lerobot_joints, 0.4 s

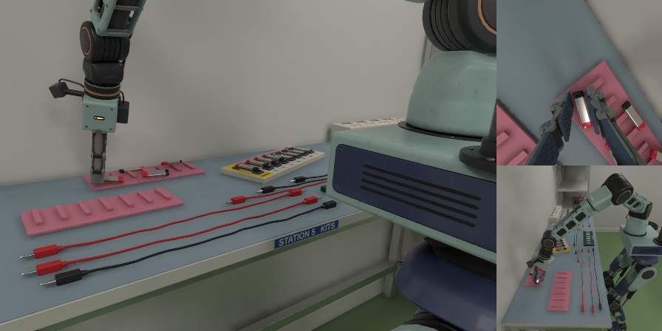R joints -51 60 -34 83 37 29 117, 626 285 41, 35 0 -94, 88 -36 32, 22. Torso joints 398. Base. Camera -188 500 284, 77 -58 -27, -60 -80 4
{"j1.pos": -51.3, "j2.pos": 59.7, "j3.pos": -34.2, "j4.pos": 83.0, "j5.pos": 37.2, "j6.pos": 29.5, "j7.pos": 117.3, "grip.pos": 16, "t1.pos": 398.2, "forward.pos": 0.0, "left.pos": 0.0, "turn_left.pos": 0.0}

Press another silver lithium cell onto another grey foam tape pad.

{"j1.pos": -51.2, "j2.pos": 59.8, "j3.pos": -34.1, "j4.pos": 83.0, "j5.pos": 37.2, "j6.pos": 29.4, "j7.pos": 117.3, "grip.pos": 9, "t1.pos": 398.2, "forward.pos": -0.1, "left.pos": 0.0, "turn_left.pos": 0.0}
